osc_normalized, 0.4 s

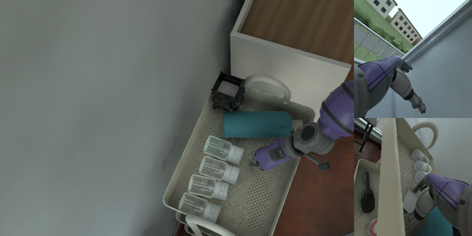R 250 -416 715, 4 -37 -93, 100 7 2, 47, tips 14 5 124, 15 88 125, 6 44 74, -10 40 66. L 515 16 1304, 65 -74 -15, -74 -67 7, 96, tips 15 12 123, 21 -106 124, 4 -106 125, -13 -107 122. Camera 483 -109 1979, -3 -39 -92, -92 37 -12

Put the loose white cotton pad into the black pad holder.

[0.000, 0.000, 0.000, 0.000, 0.000, 0.000, 0.42, 0.001, 0.030, -0.004, 0.000, -0.026, 0.003, 0.000, 0.000, 0.000, 0.000, 0.000, 0.000, 0.000, 0.000, 0.000, 0.000, 0.000, 0.000, -1.00, 0.000, 0.000, 0.000, 0.000, 0.000, 0.000, 0.000, 0.000, 0.000, 0.000, 0.000, 0.000]
